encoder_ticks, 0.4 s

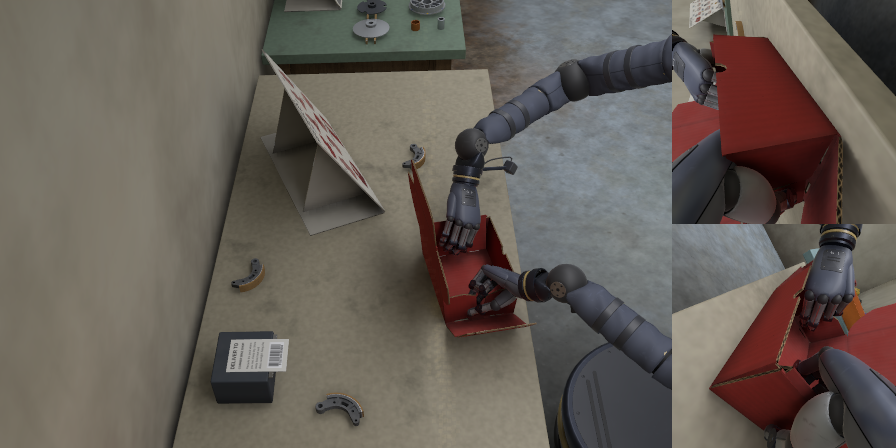R joints 51 34 -66 81 90 -51 -77, 568 -80 30, 33 11 -94, -18 98 5, 29, tips 15 23 124, 21 66 124, 4 68 124, -12 66 122, -28 68 109. L joints 12 27 -38 110 11 -46 -44, 542 109 32, 73 24 -64, -28 96 4, 0, tips 13 -37 124, 23 -51 124, 7 -50 124, -10 -43 56, -22 -42 51. Torso joints 698. Base. Camera 666 1131 1251, 10 -72 -69, -100 -7 -7
2631,2434,1297,2973,3072,1466,1173,29,15,23,124,21,66,124,4,68,124,-12,66,122,-28,68,109,2185,2361,1620,3295,2175,1529,1552,0,13,-37,124,23,-51,124,7,-50,124,-10,-43,56,-22,-42,51,698,0,0,2048

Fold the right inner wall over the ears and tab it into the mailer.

2629,2427,1298,2959,3079,1464,1162,9,17,39,120,21,57,122,4,65,124,-12,64,122,-28,66,109,2171,2359,1620,3280,2153,1559,1550,0,17,-57,116,22,-45,121,5,-41,120,-11,-43,56,-21,-42,51,697,0,0,2048
